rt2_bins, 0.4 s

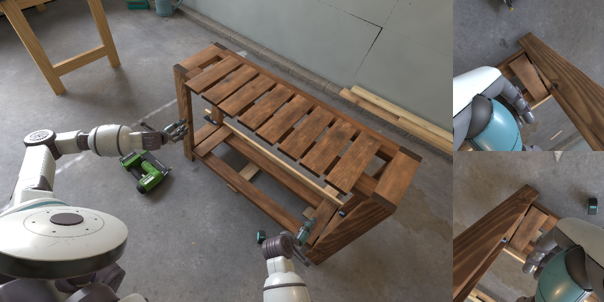R 898 -387 567, 100 -6 1, 0 -9 -100, 36, tips 21 30 153, 30 86 155, 6 86 154. L 895 387 572, 100 6 1, -1 -8 100, 36, tips 21 -30 153, 29 -86 155, 6 -86 154. Base. Camera 337 -342 1585, 47 36 -80, 67 -74 6

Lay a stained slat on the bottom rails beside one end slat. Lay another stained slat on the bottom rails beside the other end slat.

0 122 137 215 140 130 137 176 128 128 128 128 128 128 128 128 128 122 119 214 115 129 119 178 128 128 128 128 128 128 128 128 128 128 128 128
